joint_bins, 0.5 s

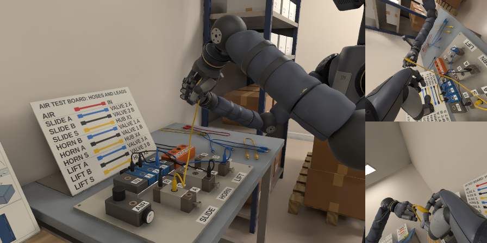R joints 41 9 -31 84 120 -40 -8, 563 87 1134, -32 94 5, 82 25 51, 0, tips 18 38 106, 19 59 108, 6 45 63, -10 43 56, -22 41 51. L joints 67 57 -38 103 96 -77 -65, 560 247 1115, 58 0 -81, 6 100 4, 13, tips 18 -28 107, 18 -67 108, 6 -44 75, -10 -40 66, -21 -39 60. Torso joints 676. Base. Camera 448 938 1251, 18 -95 -25, -98 -19 0

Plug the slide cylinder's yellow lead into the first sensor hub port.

128 128 128 128 128 128 128 0 128 128 129 128 128 128 128 128 128 128 128 128 128 128 128 134 113 134 115 152 107 58 32 128 128 128 128 128 128 128 128 128 128 128 128 128 128 128 128 128 128 128
